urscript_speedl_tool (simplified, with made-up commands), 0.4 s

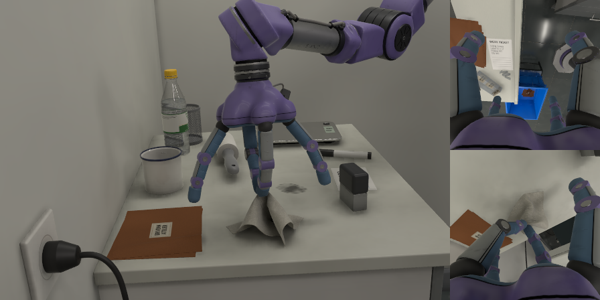R 42 333 789, 3 99 -16, 20 -16 -97, 0, tips 0 -8 178, 115 0 177, 0 9 178, -116 0 177. L 543 221 403, 0 100 0, -77 0 64, 195, tips 0 110 179, 110 0 179, 0 -110 179, -110 0 179. Camera 408, -2 32 95, 100 6 0

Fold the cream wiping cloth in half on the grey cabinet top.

right: speedl(in_tool([0.001, -0.098, 0.041, -0.02, 0.00, 0.00]), a=5)
right: rq_move(255)
right: set_thumb([0.000, 0.000, 0.000])
right: set_index([0.000, 0.000, 0.000])
right: set_middle([0.000, 0.000, 0.000])
right: set_ring([0.000, 0.000, 0.000])
left: speedl(in_tool([0.000, 0.000, 0.000, 0.00, 0.00, 0.00]), a=5)
left: rq_move(0)
left: set_thumb([0.000, 0.000, 0.000])
left: set_index([0.000, 0.000, 0.000])
left: set_middle([0.000, 0.000, 0.000])
left: set_ring([0.000, 0.000, 0.000])
